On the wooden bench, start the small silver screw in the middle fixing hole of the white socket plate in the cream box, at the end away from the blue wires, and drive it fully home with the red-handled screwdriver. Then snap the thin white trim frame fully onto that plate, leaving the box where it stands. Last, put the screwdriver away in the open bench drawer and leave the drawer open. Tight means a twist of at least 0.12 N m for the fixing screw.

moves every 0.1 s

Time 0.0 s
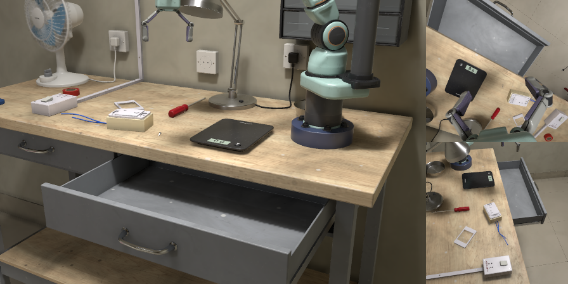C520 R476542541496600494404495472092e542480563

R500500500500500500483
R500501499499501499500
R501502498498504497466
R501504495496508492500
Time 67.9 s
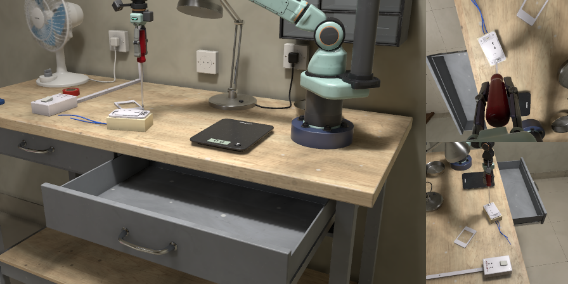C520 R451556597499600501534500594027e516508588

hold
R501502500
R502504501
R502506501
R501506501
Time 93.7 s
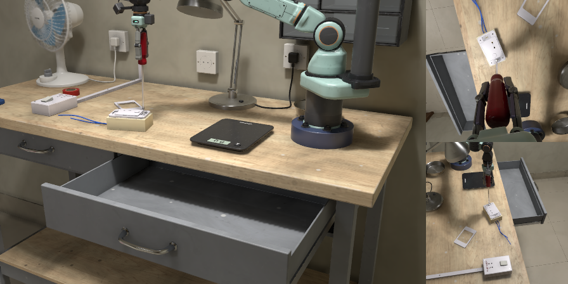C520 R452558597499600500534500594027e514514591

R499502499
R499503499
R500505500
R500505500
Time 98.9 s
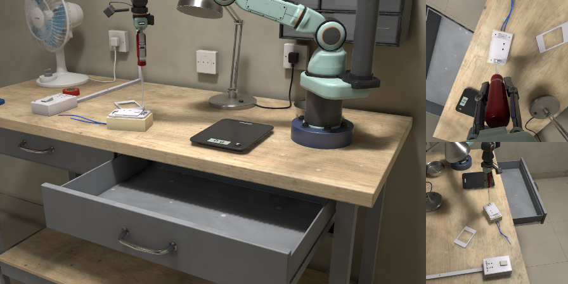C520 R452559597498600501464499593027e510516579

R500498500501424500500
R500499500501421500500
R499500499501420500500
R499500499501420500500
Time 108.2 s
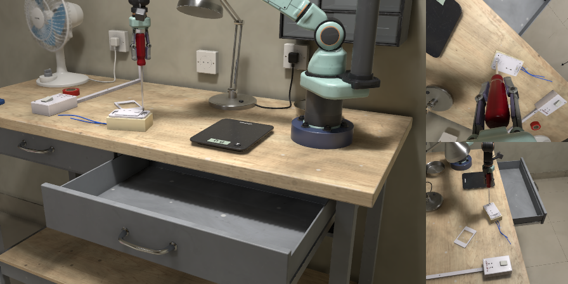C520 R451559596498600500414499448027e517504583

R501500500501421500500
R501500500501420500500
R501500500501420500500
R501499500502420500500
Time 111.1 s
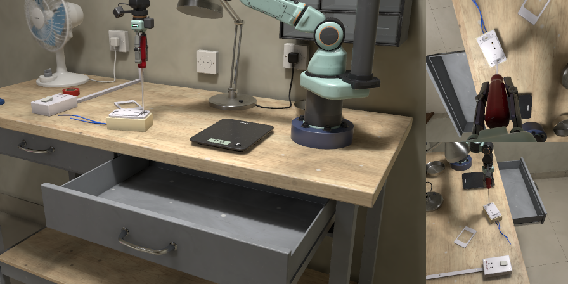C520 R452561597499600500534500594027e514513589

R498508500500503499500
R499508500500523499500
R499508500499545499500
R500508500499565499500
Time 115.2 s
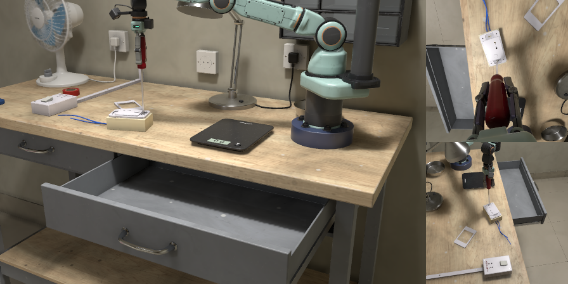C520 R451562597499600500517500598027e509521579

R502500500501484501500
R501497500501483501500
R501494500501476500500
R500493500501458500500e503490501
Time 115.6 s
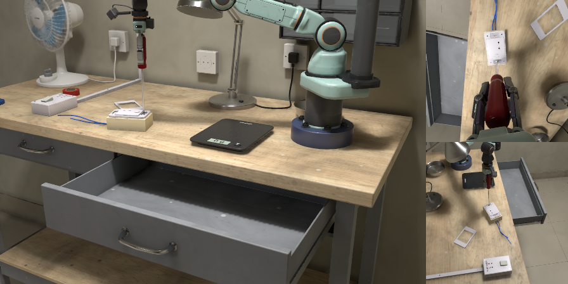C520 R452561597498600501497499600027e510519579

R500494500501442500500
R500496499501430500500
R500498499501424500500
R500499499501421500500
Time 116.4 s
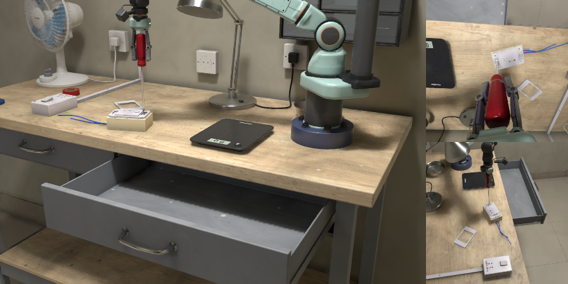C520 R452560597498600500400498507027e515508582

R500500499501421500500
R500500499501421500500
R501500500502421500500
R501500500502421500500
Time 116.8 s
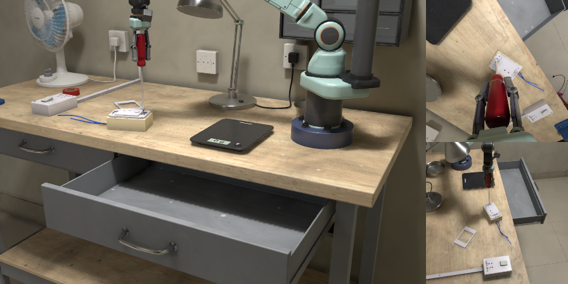C520 R452560596498600500427499432027e518503583

R501500500502420500500
R501500500501420499500
R501499500501420499500
R501499500501421499500
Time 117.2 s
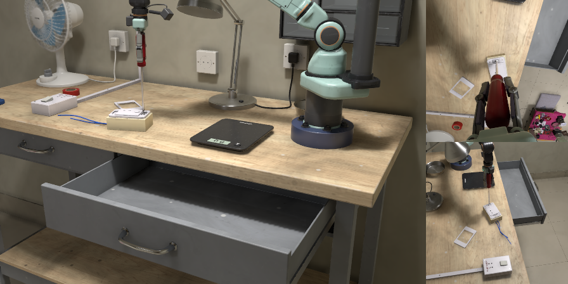C520 R452560597498600500502500400027e519502584

R501499500501421500500
R501500500502421500500
R500500500502420500500
R500500500502420500500
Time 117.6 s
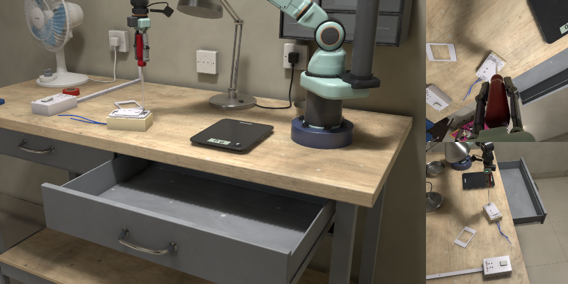C520 R452560597498600501575502433027e519502584

R500500500501420500500
R500500500501421499500
R500500501501421499500
R500500501501421500500
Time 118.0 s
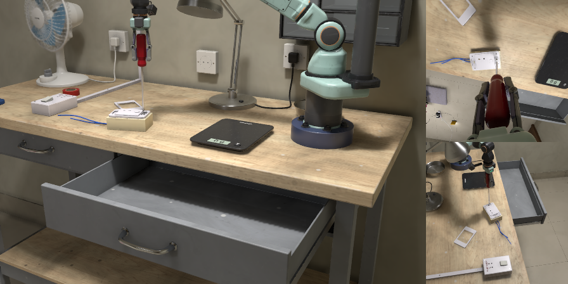C520 R452560597498600500599502510027e517505585

R500500501501420500500
R500500501501420500500
R500500501502424500500
R500500500501444500500
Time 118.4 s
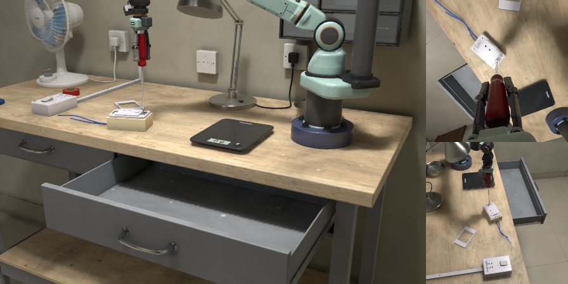C520 R452560597498600500560501580027e515510588

R500500500501466500500
hold
R500499500500495500500
hold
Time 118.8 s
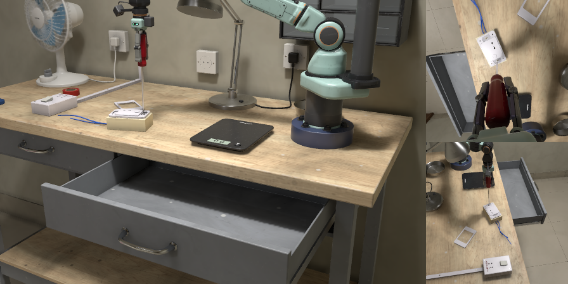C520 R452560597498600501534500594027e514512589

hold
R500500500
hold
R500501500
R500503500
R500504500
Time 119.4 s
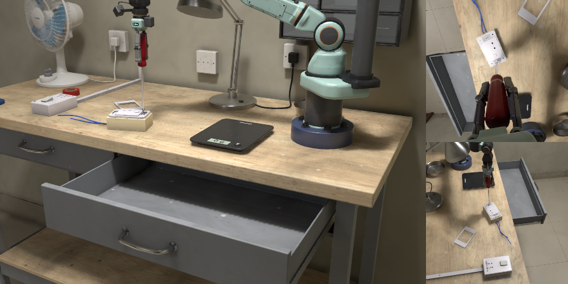C520 R452560597498600500534500594027e514513589

R500505500
R500505500
R500505500
R499507500500500499500
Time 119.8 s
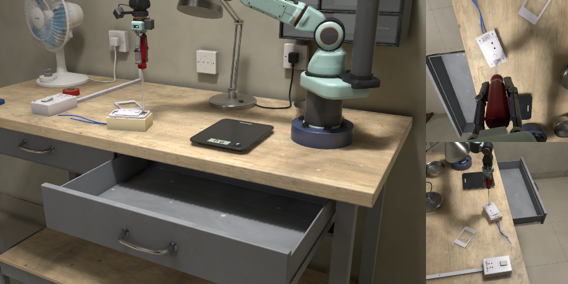C520 R452562597498600500534500594027e514513589

R499508500500504498500
R499508500499523498500
R499509500499545499500
R500509500499564499500
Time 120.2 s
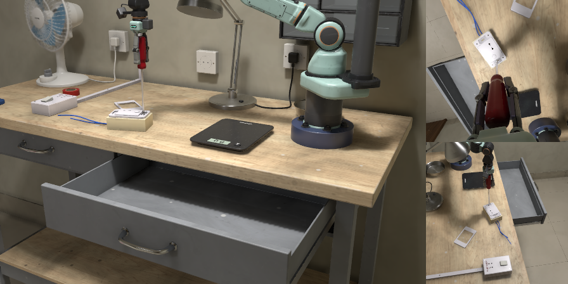C520 R451562597499600500555500583027e514513589

R501509500499575499500
R501509500499579499500
R501509500499580499500
R501509500500580499500
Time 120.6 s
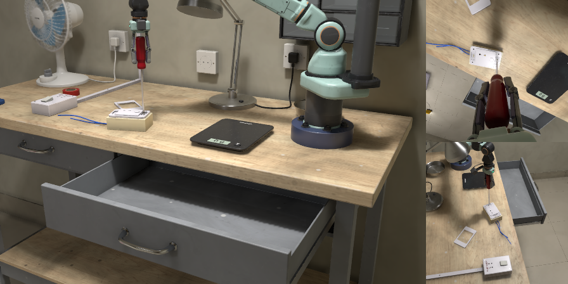C520 R451562597499600500598501519027e516507586

R501509500500581499500
R501509499500581499500
R501509499499581499500
R501509499499580499500
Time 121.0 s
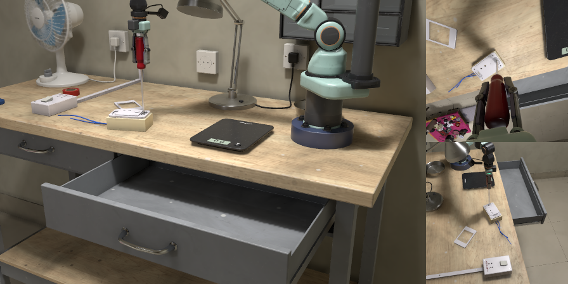C520 R451562597499600500580501441027e517504584

R501509499499580499500
R501509500499581499500
R501509500499581499500
R501509500499581499500
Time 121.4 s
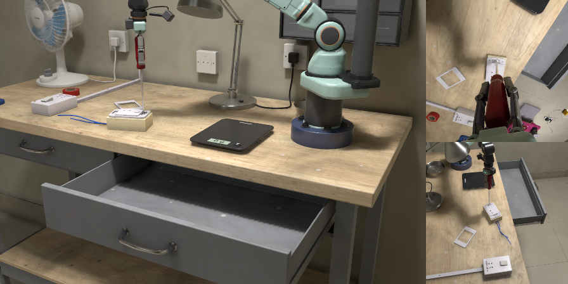C520 R451562597499600501511501401027e518503584

R501509500499580499500
R501509500499580499500
R501509500499581499500
R501509500499581500500
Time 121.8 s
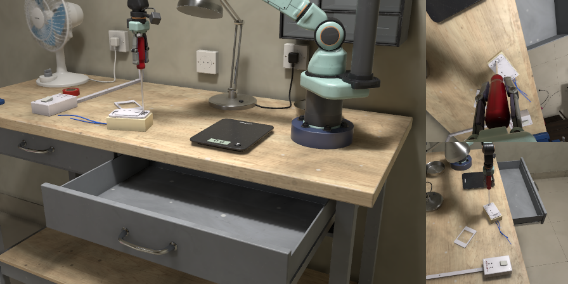C520 R451562597499600501435500424027e517504583

R501509500499581500500
R501509500499580500500e490518498
R500509500499580500500e488522496
R500509500499581500500
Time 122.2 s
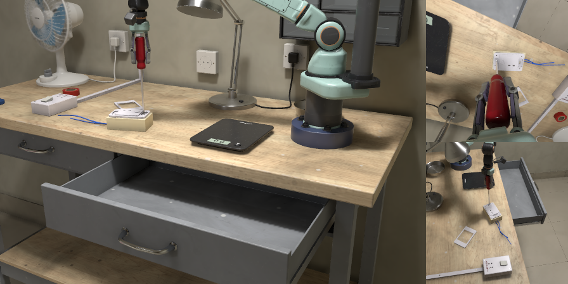C520 R451562597499600501400499497027e515508582

R500509500499581500500
R501509500499581500500
R501509500499581500500
R500509500499580500500
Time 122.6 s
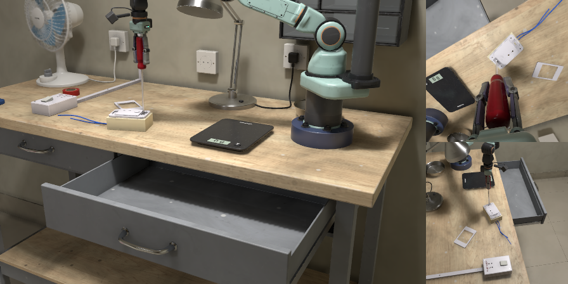C520 R452562597499600501430499571027e512514580

R500509500499580500500
R500509500499580500500
R500509499499577500500
R499508499500558499500
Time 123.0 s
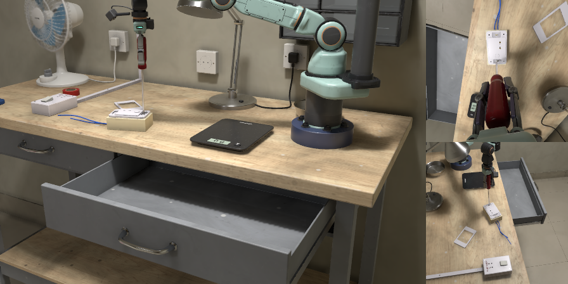C520 R452562597499600500503500600027e509519579

R499508499500536499500
hold
R500508500
hold
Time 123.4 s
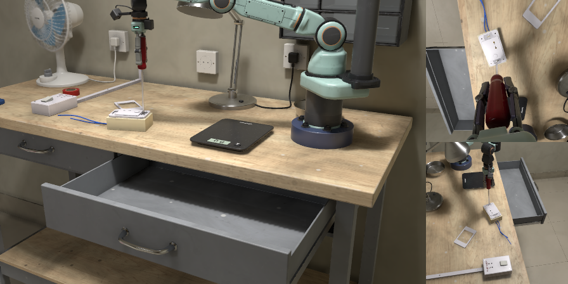C520 R452562597499600500524500597027e509521579

hold
R500509500500489500500
R500508500500479500500
R501504500500478500500
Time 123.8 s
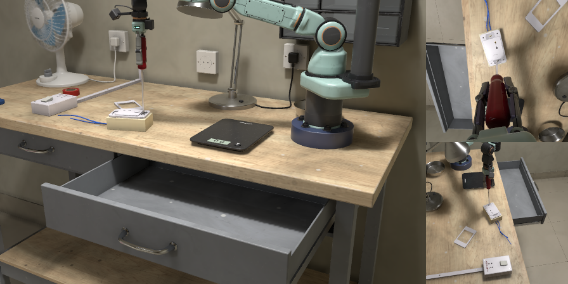C520 R452562597499600500514500599027e509520579

R501500500500483501500
R501497500500483501500
R501494500501476500500e502495500
R500493500501458500500
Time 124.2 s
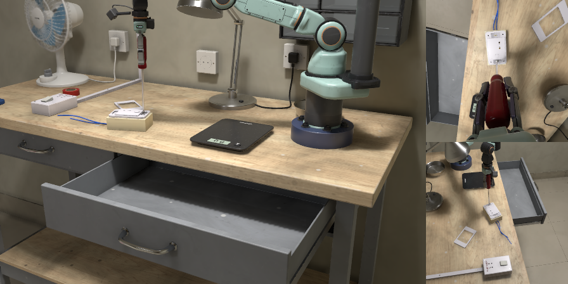C520 R452561597498600500493499600027e510519579

R500494500501442500500
R500497500501430500500
R500498500501424500500
R499499499501422500500
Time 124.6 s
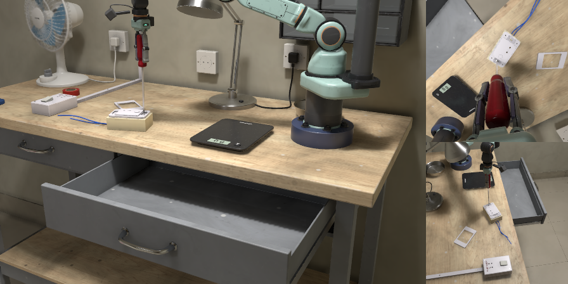C520 R452560597498600500430499572027e511515580

R499499499501421500500
R499499499501420500500
R499500499501420500500
R500500499501420500500
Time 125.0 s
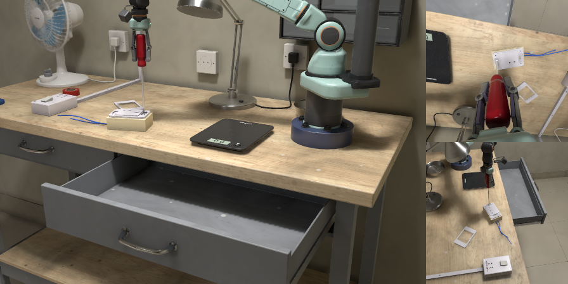C520 R452560597498600500400498497027e515508582

R500500499501421500500
R500499499501421500500
R500500499501421500500
R501500500501421500500
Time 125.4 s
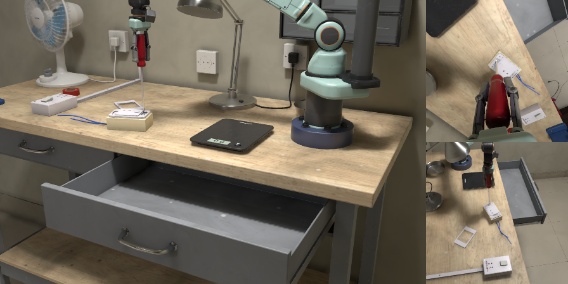C520 R452560597498600500435499424027e517504583

R501500500502421500500
R501499500502421500500
R501499499502420500500
R501499499501420499500
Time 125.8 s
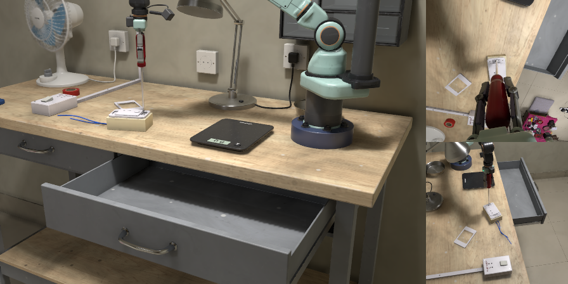C520 R452560597498600501512501401027e519502584

R501499499501420499500
R501500500501421499500
R501500500501421500500
R501500500501421500500
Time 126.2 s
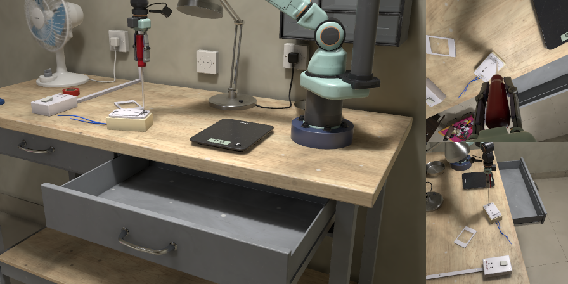C520 R452560597498600500581501441027e519502584

R501500500501421500500
R500500500501420500500
R500500500501420500500
R500500501502420500500e495510505
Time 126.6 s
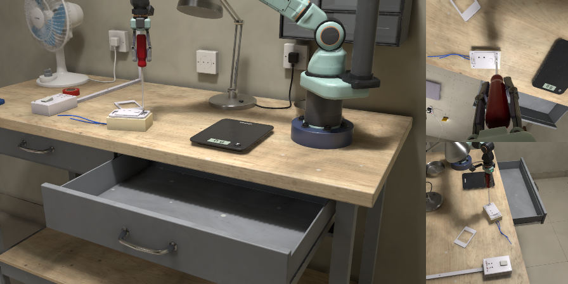C520 R452560597498600500598502521027e517504585

R501500501502421500500
R500500501502421500500
R500500501501425500500
R500500501501444500500
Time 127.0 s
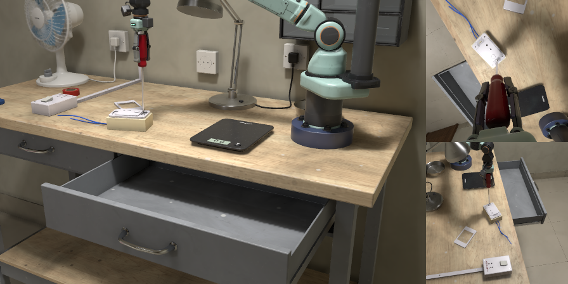C520 R452560597498600500552501585027e515508587

R500500501500466500500
hold
hold
hold
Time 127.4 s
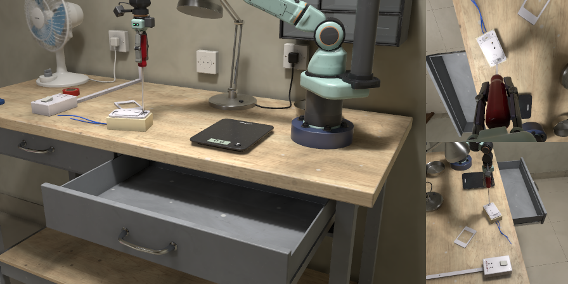C520 R452560597498600500534501594027e515511588

hold
R500501500
R500502500
R500504500
R500505500
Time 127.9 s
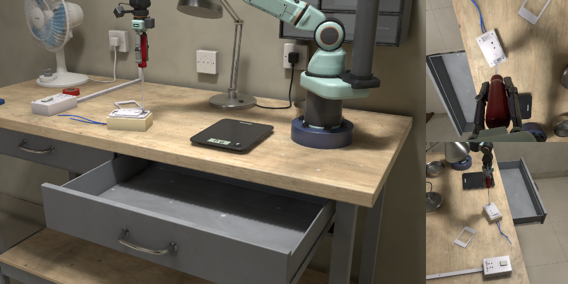C520 R452561597498600500534501594027e514511588

R500505500
R500505500500500499500
R499506500
R498508500500504498500
